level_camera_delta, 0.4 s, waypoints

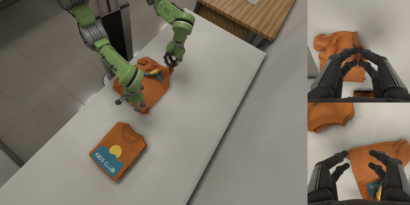R -45 699 271, 0 100 0, -63 0 77, 50, tips 19 -33 146, 18 33 146, -18 33 146, -18 -33 146. L 154 665 506, 0 100 0, 80 0 -60, 0, tips 19 6 148, 18 -10 148, -18 -10 148, -18 6 148. Base. Camera 1622, 7 93 36, 100 -8 0

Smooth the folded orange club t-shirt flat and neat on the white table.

R500500500500500500499t500499500i500500500m500501500r500500500 L491500488500509501500t500471481i500542471m500541472r500458470 B502482541
